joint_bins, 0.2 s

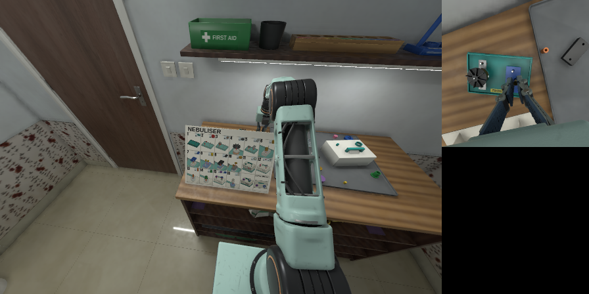R joints -6 53 -11 65 11 54 -3, 702 1 96, 14 0 -99, -5 -100 -1, 10. Torso joints 385. Base. Camera 0 146 683, 69 9 -72, 13 -99 0

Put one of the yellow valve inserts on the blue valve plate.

128 131 128 127 128 126 128 0 128 128 128 128
